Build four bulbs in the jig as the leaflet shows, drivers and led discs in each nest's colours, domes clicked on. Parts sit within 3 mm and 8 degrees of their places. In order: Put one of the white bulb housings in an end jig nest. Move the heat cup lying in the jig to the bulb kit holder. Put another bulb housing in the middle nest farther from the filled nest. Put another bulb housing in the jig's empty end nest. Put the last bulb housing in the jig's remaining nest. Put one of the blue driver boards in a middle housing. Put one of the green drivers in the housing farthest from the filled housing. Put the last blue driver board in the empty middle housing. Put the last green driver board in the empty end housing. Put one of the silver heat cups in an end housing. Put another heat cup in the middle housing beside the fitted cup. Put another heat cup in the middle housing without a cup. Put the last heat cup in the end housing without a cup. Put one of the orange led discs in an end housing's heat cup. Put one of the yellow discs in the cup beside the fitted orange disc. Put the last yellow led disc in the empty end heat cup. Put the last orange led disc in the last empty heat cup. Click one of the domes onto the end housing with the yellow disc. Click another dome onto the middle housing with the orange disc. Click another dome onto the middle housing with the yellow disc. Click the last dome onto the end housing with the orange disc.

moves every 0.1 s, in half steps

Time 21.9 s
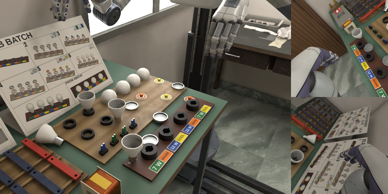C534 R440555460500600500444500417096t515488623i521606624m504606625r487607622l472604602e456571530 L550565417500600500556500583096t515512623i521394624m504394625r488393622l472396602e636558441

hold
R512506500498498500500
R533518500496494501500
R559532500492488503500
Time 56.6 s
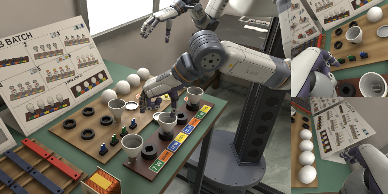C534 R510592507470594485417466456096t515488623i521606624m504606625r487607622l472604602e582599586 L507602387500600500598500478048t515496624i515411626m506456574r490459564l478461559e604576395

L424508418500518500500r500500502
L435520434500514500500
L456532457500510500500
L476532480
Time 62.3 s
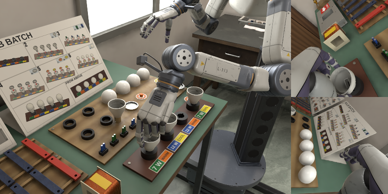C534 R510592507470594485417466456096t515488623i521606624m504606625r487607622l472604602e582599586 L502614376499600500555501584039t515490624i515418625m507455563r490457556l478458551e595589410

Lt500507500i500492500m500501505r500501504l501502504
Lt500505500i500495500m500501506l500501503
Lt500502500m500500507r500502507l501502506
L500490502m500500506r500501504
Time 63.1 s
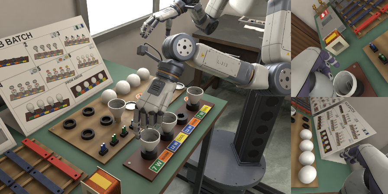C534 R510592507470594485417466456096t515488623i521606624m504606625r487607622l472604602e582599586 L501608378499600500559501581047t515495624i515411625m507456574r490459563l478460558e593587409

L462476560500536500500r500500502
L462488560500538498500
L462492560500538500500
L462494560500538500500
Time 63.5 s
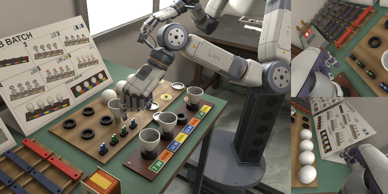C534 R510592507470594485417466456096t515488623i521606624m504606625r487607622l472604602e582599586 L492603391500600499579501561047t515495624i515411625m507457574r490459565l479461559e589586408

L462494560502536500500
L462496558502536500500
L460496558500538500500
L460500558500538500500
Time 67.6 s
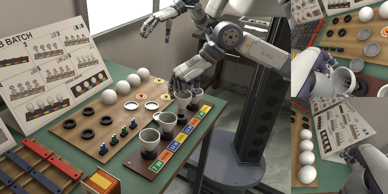C534 R510592507470594485417466456096t515488623i521606624m504606625r487607622l472604602e582599586 L529606415500600500598500518036t515488624i515419625m507455563r490457556l478459551e630584410

hold
hold
L500512502
L502524502500500502500
L502530502
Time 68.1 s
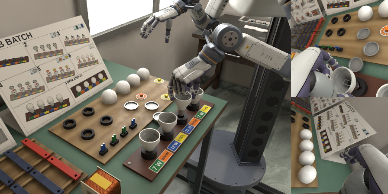C534 R510592507470594485417466456096t515488623i521606624m504606625r487607622l472604602e582599586 L529608415500600500598500518036t515488624i515419625m507455563r490457556l478459551e631585411

L502528500
L500526500
L500524500t500491499i501509499
L500516500t500497500i500503500
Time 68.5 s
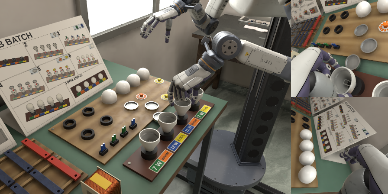C534 R510592507470594485417466456096t515488623i521606624m504606625r487607622l472604602e582599586 L529613415500600500598500518036t515488624i515419625m507455563r490457556l478459551e633585413

Lt500501500i500499500
Lt500503500i500497500
L500500500t500505500i500495500
Lt500507500i500493500m500501505r500500503l500500503
Lt500505500i500495500m500500506r500501504l500501503
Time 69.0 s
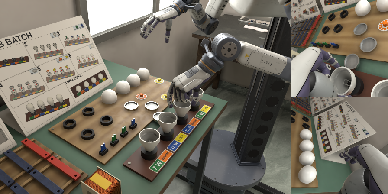C534 R510592507470594485417466456096t515488623i521606624m504606625r487607622l472604602e582599586 L529614415500600500598500518042t515492624i515415625m507455563r490457556l478459551e633586413

Lt500502500m500500506r500502507l501502506
L500488500m500500506r500501504l501501504
L500466500m500501505r500500504l500500503
L487450496500506500500r500500502l500500502
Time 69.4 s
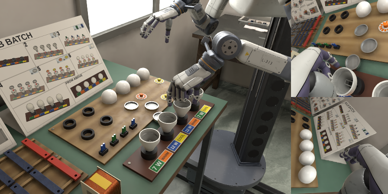C534 R510592507470594485417466456096t515488623i521606624m504606625r487607622l472604602e582599586 L529611415499600500598501518047t515495624i515411625m507456572r490459563l478460557e633585412

L468448491500518502500r500500502
L449462487500530502500t500489500i500512500m500500501r500501503l501501502
L440484484500536502500
L438502483501538504500t500489500i500511500
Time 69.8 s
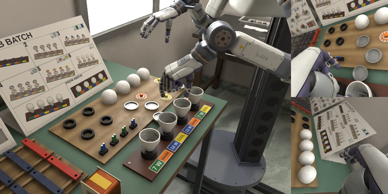C534 R510592507470594485417466456096t515488623i521606624m504606625r487607622l472604602e582599586 L520604413499600500600501500035t515488625i515420626m507456574r490460566l479461559e623581402

L438512483501536504500t500491500i500512500
L438516485501536504500t500491500i500512500
L438516485503538504500t500491500i501511500
L438518483503538504500t500490500
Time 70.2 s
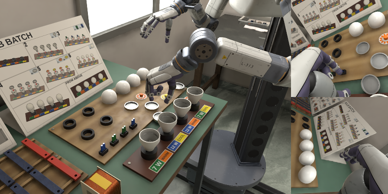C534 R510592507470594485417466456096t515488623i521606624m504606625r487607622l472604602e582599586 L508607410497600502596504474018t515478625i515433626m507456574r490460566l479461559e612576395

L436520483501536504500t500498499i500505499r500500499
L438524485501536504500t500497500i500501500r501500500
L441528486501536504500t500498499i500503499
L449534489501530504500t501493499i501507499m500500498r500500498l500500499
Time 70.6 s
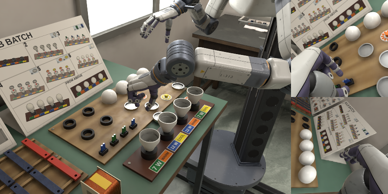C534 R510592507470594485417466456096t515488623i521606624m504606625r487607622l472604602e582599586 L497611407496600503588505453012t515473624i515436625m507456574r490460566l479461559e598574393

L462540495501520504500t500499500i500501500m499500500r499500500l500500501
L481534497500510502500t500496499i500504499m500500499r499500499l500500499
L494516499t499501501i499495501m500500501r500500501l500500501
Lm500500501
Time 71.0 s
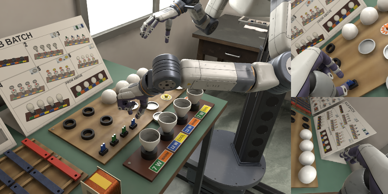C534 R510592507470594485417466456096t515488623i521606624m504606625r487607622l472604602e582599586 L490617406495600504581507442006t515469624i516440624m506456573r490460565l478461559e591575395

hold
hold
L498512502
L498524502
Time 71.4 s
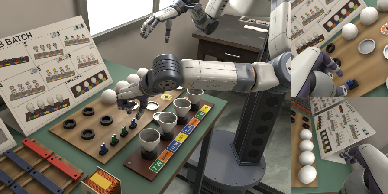C534 R510592507470594485417466456096t515488623i521606624m504606625r487607622l472604602e582599586 L490618406494600504581507442009t515470625i515437626m506456574r490460566l478461560e591575396

L496528503
L496522501t500494500i500505500
L498516500
L500512500t500494500i501506500
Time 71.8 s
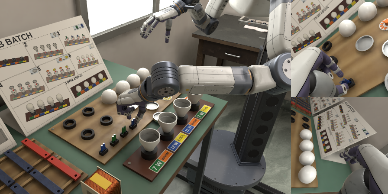C534 R510592507470594485417466456096t515488623i521606624m504606625r487607622l472604602e582599586 L489623406494600504581507442004t515466625i515440626m506456574r490460566l478461560e590577397

Lt500495500i501506500
Lt500495500i501506500
Lt500495500i501506500
Lt501496498i501505498l501500499
